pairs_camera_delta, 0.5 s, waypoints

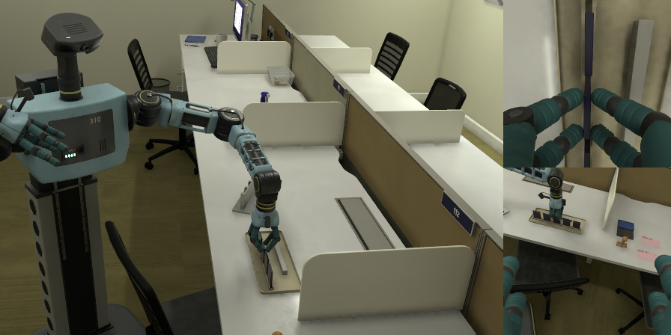R -451 -46 1294, 78 46 43, 34 26 -90, 112, tips 19 -66 131, 19 66 131, -19 66 131, -19 -66 131. L 37 244 1759, -4 90 43, 99 -3 15, 5, tips 19 11 131, 19 -11 131, -19 -11 131, -19 11 131. Base. Camera 1790, 4 -90 -43

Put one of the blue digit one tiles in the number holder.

R: position x=+0 y=+0 z=+0 rotation rx=+0.0 ry=+0.0 rz=+0.0 | L: position x=+1 y=-13 z=-7 grip=-5 thumb thumb_x=+0 thumb_y=-9 thumb_z=-3 index index_x=+0 index_y=+14 index_z=-6 middle middle_x=+0 middle_y=+14 middle_z=-6 ring ring_x=+0 ring_y=-13 ring_z=-6 | base forward=+0 left=+0 turn_left=+0.0
